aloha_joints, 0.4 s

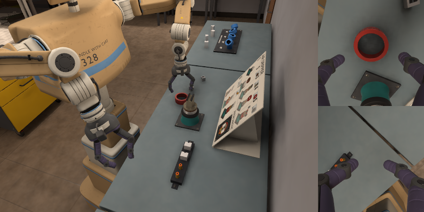R joints 130 45 -126 116 -66 -2 -73, 453 -330 254, 41 -5 -91, -59 -77 -23, 39, tips 0 -28 146, 0 28 147. L joints 101 35 -123 115 -62 -4 26, 341 263 82, 1 0 -100, 77 63 1, 85, tips 0 51 146, 0 -50 147. Torso joints 586. Base. Camera 788 -593 780, -44 63 -64, 85 52 -7
[1.771, 0.612, -2.144, 2.005, -1.085, -0.062, 0.452, 0.67, 0.000, 0.051, 0.146, 0.000, -0.050, 0.147, 2.273, 0.785, -2.193, 2.029, -1.146, -0.032, -1.273, 0.31, 0.000, -0.028, 0.146, 0.000, 0.028, 0.147, 0.586, 0.000, 0.000, 0.000]

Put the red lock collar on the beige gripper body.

[1.716, 0.596, -2.163, 1.955, -1.055, -0.081, 0.435, 0.68, 0.000, 0.052, 0.146, 0.000, -0.050, 0.147, 2.272, 0.786, -2.193, 2.031, -1.145, -0.033, -1.272, 0.31, 0.000, -0.028, 0.146, 0.000, 0.028, 0.147, 0.586, 0.000, 0.000, 0.000]
